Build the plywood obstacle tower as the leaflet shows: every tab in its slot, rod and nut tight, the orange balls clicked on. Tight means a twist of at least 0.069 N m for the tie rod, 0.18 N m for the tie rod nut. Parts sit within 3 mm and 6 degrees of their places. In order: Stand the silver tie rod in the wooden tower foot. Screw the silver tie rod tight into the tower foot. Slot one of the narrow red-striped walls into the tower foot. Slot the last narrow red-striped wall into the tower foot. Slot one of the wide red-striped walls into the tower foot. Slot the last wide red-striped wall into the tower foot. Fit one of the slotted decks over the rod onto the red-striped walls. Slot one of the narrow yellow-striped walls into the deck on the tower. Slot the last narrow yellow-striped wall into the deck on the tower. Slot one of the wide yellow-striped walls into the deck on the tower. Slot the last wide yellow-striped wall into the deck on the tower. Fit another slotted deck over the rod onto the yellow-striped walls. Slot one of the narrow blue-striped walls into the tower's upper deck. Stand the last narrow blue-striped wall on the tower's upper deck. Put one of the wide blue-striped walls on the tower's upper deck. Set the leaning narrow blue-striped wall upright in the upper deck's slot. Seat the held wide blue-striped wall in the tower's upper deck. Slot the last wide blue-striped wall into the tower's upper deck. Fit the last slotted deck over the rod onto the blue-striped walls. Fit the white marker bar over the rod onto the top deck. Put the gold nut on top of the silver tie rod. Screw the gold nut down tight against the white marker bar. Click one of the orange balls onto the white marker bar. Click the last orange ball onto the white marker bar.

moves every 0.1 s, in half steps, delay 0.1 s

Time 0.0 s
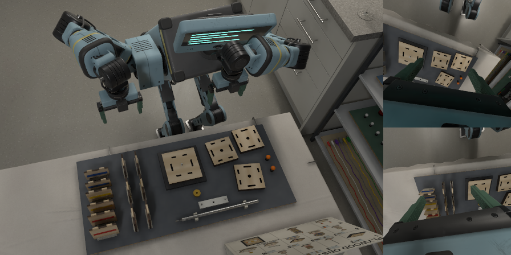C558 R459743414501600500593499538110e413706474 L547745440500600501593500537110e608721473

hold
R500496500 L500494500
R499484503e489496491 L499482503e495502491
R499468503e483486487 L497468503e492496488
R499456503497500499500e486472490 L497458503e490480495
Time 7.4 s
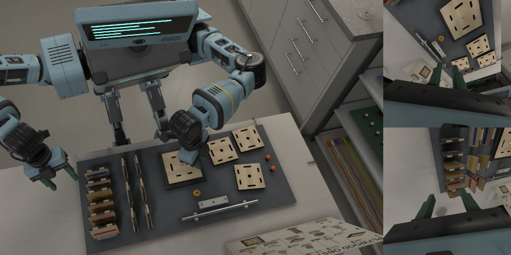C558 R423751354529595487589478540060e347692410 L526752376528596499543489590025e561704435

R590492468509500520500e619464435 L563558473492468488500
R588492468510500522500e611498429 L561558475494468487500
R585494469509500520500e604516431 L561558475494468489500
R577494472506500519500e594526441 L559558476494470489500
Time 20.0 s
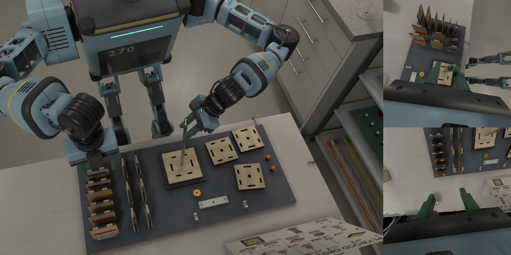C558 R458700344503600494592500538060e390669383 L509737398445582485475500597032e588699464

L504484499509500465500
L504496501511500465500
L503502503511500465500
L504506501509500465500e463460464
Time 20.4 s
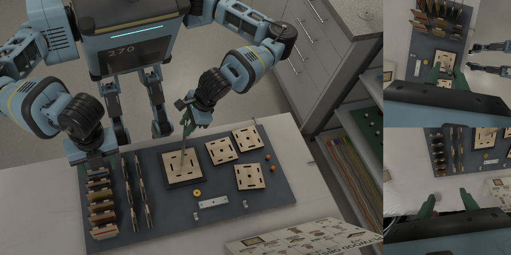C558 R458700344503600494592500538060e390669383 L510733398468595492475500597032e582689455

L504508501507500466500
L505506503508500468500
L504504501507500477500
L503502501504500486500
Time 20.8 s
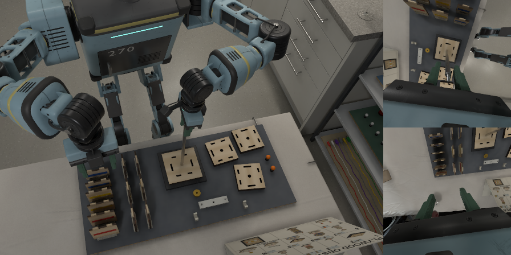C558 R458700344503600494592500538060e390669383 L511734398493600499475500597032e574682448

L503502501502500493500
hold
hold
hold
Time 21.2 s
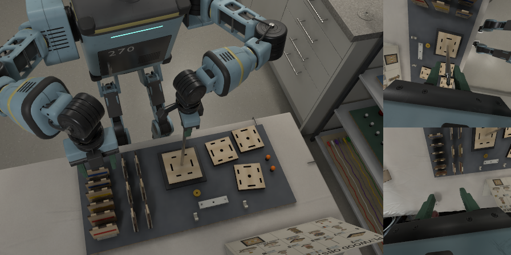C558 R458700344503600494592500538060e390669383 L512735398500600501475499597032e571680446

L498500501501500502490
L496500501503500501500
hold
hold
hold
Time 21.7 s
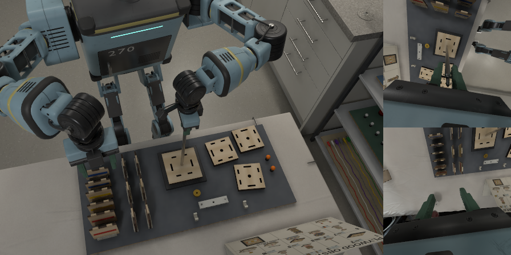C558 R458700344503600494592500538060e390669383 L511735398500600502475498597022e571680446

hold
hold
L500500500500500500478
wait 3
L499500498500526500500
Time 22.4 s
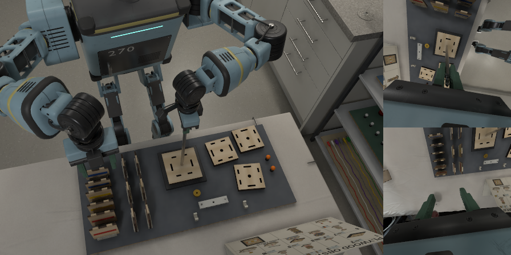C558 R458700344503600494592500538060e390669383 L511735399500600502475498597011e571680446

L500500500501570502500
L500500500501600502500
L499500498501610502500
L499500498501610502500e499506498
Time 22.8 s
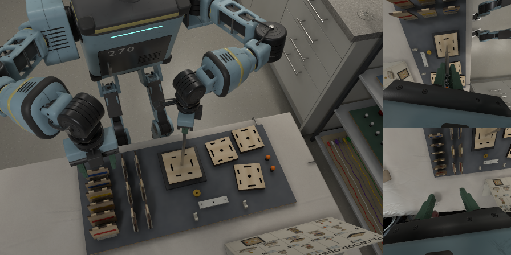C558 R458700344503600494592500538060e390669383 L511735399500600501519499598011e571682446

L499500498501610502500
L499500498501610502500
L499500498501610502500
L499500498501610502500
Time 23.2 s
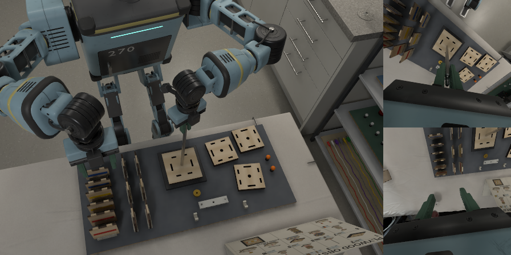C558 R458700344503600494592500538060e390669383 L511735399500600501585499552011e571684445

L499500498503612501500
L499500498503586501500
L499500498501542502500
hold
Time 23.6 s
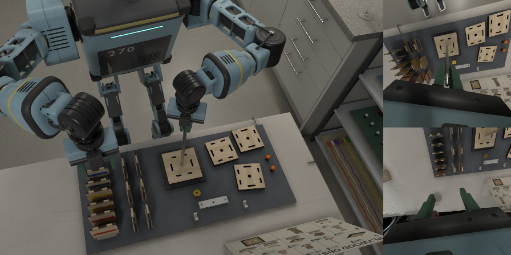C558 R458700344503600494592500538060e390669383 L511735399500600502598500479011e571687445

hold
L499500498500452500510e498488501
L499500498500406500500
L499500498500390500500
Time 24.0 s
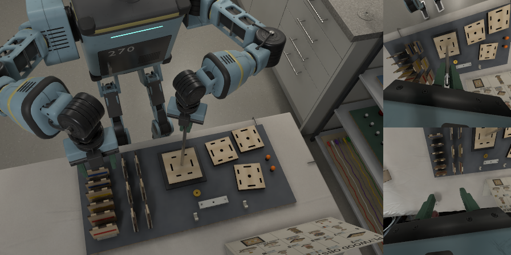C558 R458700344503600494592500538060e390669383 L511735399500600501599500487015e571686445

L500502500500388500500
L500500500500388500500e501488502
L501500502500390500500
L500498500500390500500
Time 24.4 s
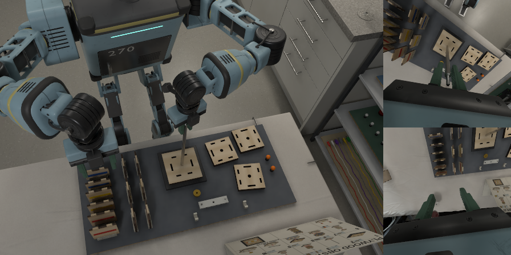C558 R458700344503600494592500538060e390669383 L511735398500600501576499565021e571684445

L500500500500388500500
L500500500500388500500e496484499
L500500500500390500500
L500498500499390498500
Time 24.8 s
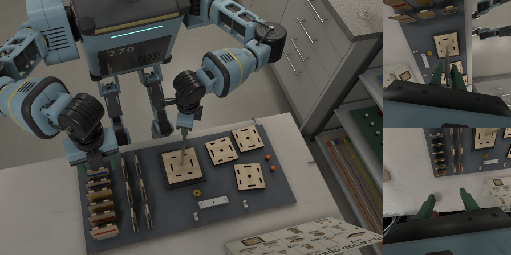C558 R458700344503600494592500538060e390669383 L511735398499600501503499600021e571682446

L501500502501390497500
L500500500500390500500e499484503
L499500498500388500500
L500500500500388500500
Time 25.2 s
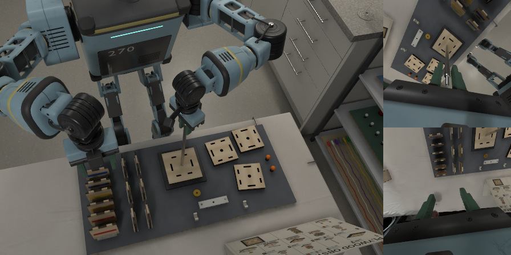C558 R458700344503600494592500538060e390669383 L511735398500600502429499570021e570679446

L500500500499390498500
L500500500499390498500e496484501
L500500500499390498500
L500500500500390500500
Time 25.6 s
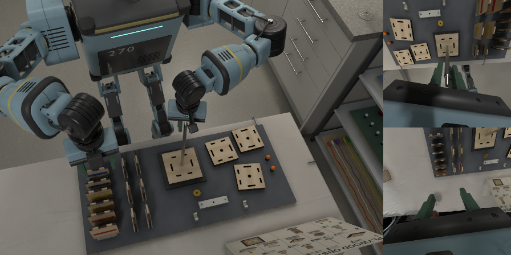C558 R458700344503600494592500538060e390669383 L511735398500600502400500494021e570676446

L500500500500390500500e497482503
L500500500499390498500
L500500500499390498500
L500500500500390500500
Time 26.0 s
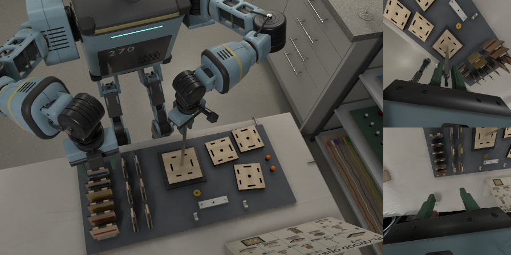C558 R458700344503600494592500538060e390669383 L511735398500600502438501422021e569672447

L502498499500388500500e492476503
L500500500500388500500
L501500502499394498500
L500498500500424500500e491476503
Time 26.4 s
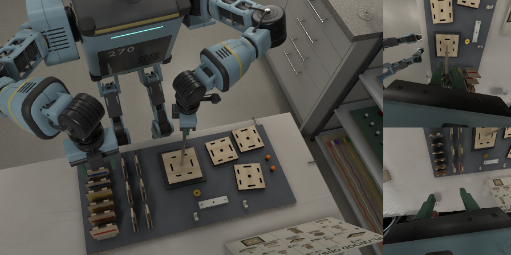C558 R458701344503600494592500538060e390669383 L511735398500600502516502401021e568668447

L496500501502458499500e469436508
L498502501500472500500e442398515
L502500499499472498500e432400519
L504496499500472500500e432418517
